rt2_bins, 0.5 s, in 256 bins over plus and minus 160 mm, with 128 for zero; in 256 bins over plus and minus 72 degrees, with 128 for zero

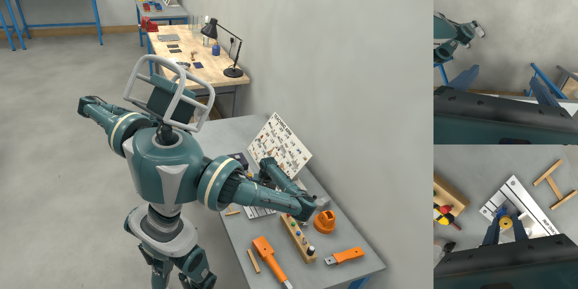R 429 -221 870, 1 0 -100, -38 93 0, 27. L 300 343 931, 1 0 -100, 71 70 0, 110. Base. Camera -530 -558 1956, 66 42 -62, 57 -82 5

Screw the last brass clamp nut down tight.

0 128 128 128 129 127 78 255 128 128 128 128 128 128 0 128 128 128
